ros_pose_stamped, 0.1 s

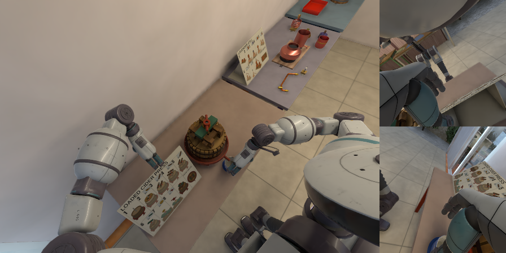R 353 -115 133, 0 0 -100, 10 100 0, 89, tips 21 3 153, 30 113 155, 6 112 155. L 620 252 352, -1 0 -100, 98 17 -1, 61, tips 22 -17 153, 30 -99 155, 6 -99 155. Base. Camera 244 264 1104, 44 -30 -85, -64 -77 -6
right_pose: {position: {x: 0.3534, y: -0.1149, z: 0.1333}, orientation: {x: -0.050, y: -0.999, z: -0.001, w: 0.002}}
right_gripper: {position: 0.0887}
right_thumb: {thumb_x: 0.0215, thumb_y: 0.0035, thumb_z: 0.1531}
right_index: {index_x: 0.0303, index_y: 0.1127, index_z: 0.1546}
right_middle: {middle_x: 0.0062, middle_y: 0.1124, middle_z: 0.1546}
left_pose: {position: {x: 0.6199, y: 0.2519, z: 0.3522}, orientation: {x: -0.642, y: -0.766, z: 0.002, w: 0.004}}
left_gripper: {position: 0.0612}
left_thumb: {thumb_x: 0.0217, thumb_y: -0.0171, thumb_z: 0.1534}
left_index: {index_x: 0.0304, index_y: -0.0986, index_z: 0.1546}
left_middle: {middle_x: 0.0059, middle_y: -0.0987, middle_z: 0.1547}
base: {forward: 0.0000, left: 0.0000, turn_left: 0.000}

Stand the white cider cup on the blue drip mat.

finished: true
